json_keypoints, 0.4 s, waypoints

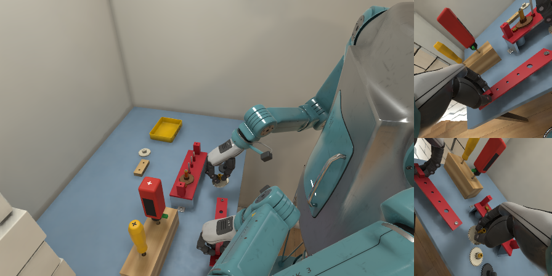R 363 -78 81, 0 0 -100, 92 39 0, 5, tips 16 36 124, 24 55 125, 6 56 125. L 313 130 63, 0 0 -100, -98 -22 0, 7, tips 15 -36 124, 24 -58 125, 6 -59 124. Base. Camera 251 419 657, 23 -74 -63, -96 -29 0
{"right": {"points": [362.8, -78.2, 201.3, 350.9, -83.2, 81.3, 374.2, -73.3, 81.2], "thumb": [15.6, 35.5, 123.8], "index": [24.0, 55.3, 124.8], "middle": [6.3, 56.5, 124.8]}, "left": {"points": [313.1, 129.7, 182.9, 299.2, 126.6, 63.0, 325.8, 132.6, 62.9], "thumb": [15.4, -36.2, 124.4], "index": [23.9, -57.8, 125.2], "middle": [6.0, -59.2, 123.9]}, "base": [0.0, 0.0, 0.000]}

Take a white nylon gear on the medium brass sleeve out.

{"right": {"points": [362.8, -78.3, 147.0, 353.5, -82.2, 27.0, 371.9, -74.4, 27.0], "thumb": [15.7, 45.7, 120.6], "index": [22.8, 50.6, 123.2], "middle": [5.5, 51.1, 122.5]}, "left": {"points": [313.1, 129.7, 183.1, 302.9, 127.4, 63.1, 322.4, 131.7, 63.1], "thumb": [17.4, -49.6, 120.1], "index": [21.9, -48.0, 121.4], "middle": [6.0, -55.2, 122.3]}}
